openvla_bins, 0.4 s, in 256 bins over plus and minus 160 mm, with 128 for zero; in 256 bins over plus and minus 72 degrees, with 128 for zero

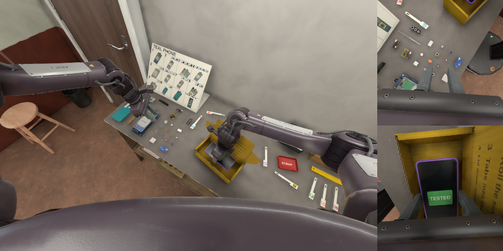R 153 143 743, 1 53 85, 69 -62 37, 72. L -164 -44 718, 42 52 74, -9 84 -54, 29. Base. Head 0 57. Camera 1579, 0 -54 -84

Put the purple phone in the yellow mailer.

128 148 159 128 128 128 159 128 128 128 128 128 128 67 128 128 128 128 128
